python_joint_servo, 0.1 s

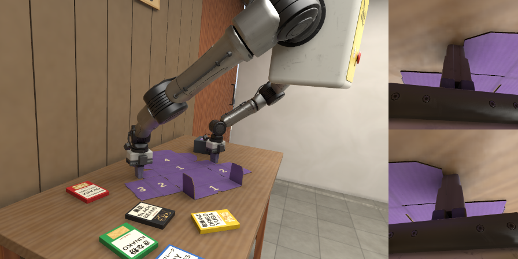R joints 47 41 -92 82 59 -57 65, 452 -270 12, 0 0 -100, -24 -97 0, 0. L joints 50 10 -80 41 60 -63 13, 580 129 12, 0 1 -100, -37 -93 -1, 0. Torso joints 503. Base. Camera -135 803 424, 55 -81 -21, -82 -57 8
right.servo_j([0.828, 0.717, -1.609, 1.423, 1.024, -1.002, 1.128])
right.gripper.move(0.000)
left.servo_j([0.879, 0.171, -1.394, 0.719, 1.053, -1.100, 0.230])
left.gripper.move(0.000)
torso.move(0.503)
base.move(0.000, 0.000, 0.000)

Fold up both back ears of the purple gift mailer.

right.servo_j([0.823, 0.722, -1.612, 1.462, 0.945, -0.994, 1.195])
left.servo_j([0.872, 0.207, -1.409, 0.808, 1.023, -1.071, 0.295])
